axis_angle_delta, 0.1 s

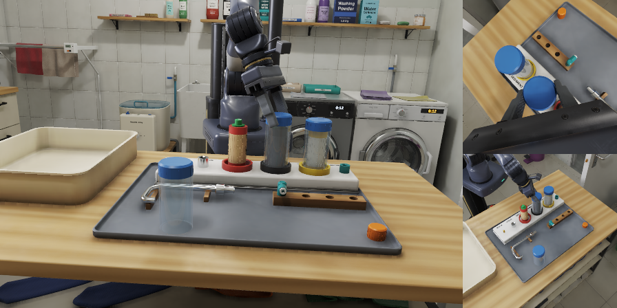R 572 -39 158, 32 32 -89, 71 -70 1, 57. Camera 1370 -334 318, -93 22 -28, 22 98 3

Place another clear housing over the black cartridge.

position: 0.0 0.0 -0.3; rotation: -0.78 0.62 0.00 0.3; gripper: 4.7
